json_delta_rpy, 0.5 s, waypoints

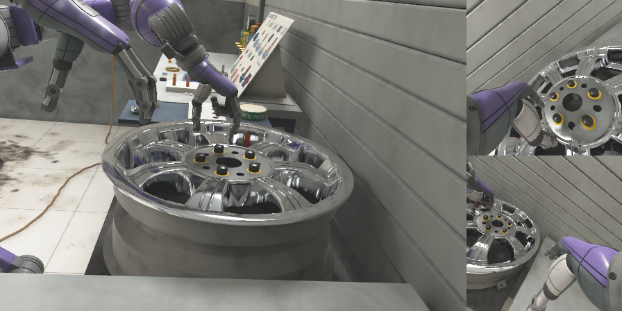R 417 -311 1043, 0 0 -100, 100 0 0, 96, tips 15 -12 123, 21 106 124, 4 106 125, -13 107 122. L 592 14 921, 0 0 -100, -100 3 0, 42, tips 15 -8 125, 15 -87 126, 6 -44 74, -10 -40 66. Base. Camera 525 -830 1197, 12 92 -37, 99 -9 10

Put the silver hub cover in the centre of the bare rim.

{"right": {"position": {"x": 0.5, "y": 0.1, "z": -0.2}}, "left": {"position": {"x": -114.1, "y": 162.7, "z": 12.8}, "rotation": {"roll": -0.2, "pitch": 0.0, "yaw": -9.5}, "grip": 0.52, "thumb": {"thumb_x": -0.2, "thumb_y": 6.0, "thumb_z": -1.0}, "index": {"index_x": 0.2, "index_y": -5.1, "index_z": -1.0}, "middle": {"middle_x": 0.0, "middle_y": 0.0, "middle_z": -0.2}, "ring": {"ring_x": 0.0, "ring_y": -0.1, "ring_z": -0.5}}, "base": {"forward": 0.0, "left": 0.1, "turn_left": 0.0}}
